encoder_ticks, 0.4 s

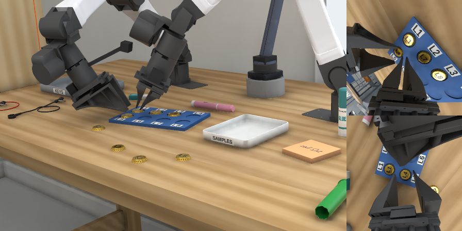R joints 18 47 68 82 65 54, 384 -88 37, -38 32 -87, 64 77 0, 43. L joints 47 20 109 20 94 97, 355 -66 34, 39 -33 -86, -66 55 -51, 7. Camera 1079 1058 379, -57 -78 -27, -80 60 -7
2250,2584,2825,2977,2792,2659,43,2585,2280,3285,2280,3115,3148,7

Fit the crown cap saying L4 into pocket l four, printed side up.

2252,2596,2837,2953,2793,2656,43,2584,2301,3276,2269,3115,3156,7
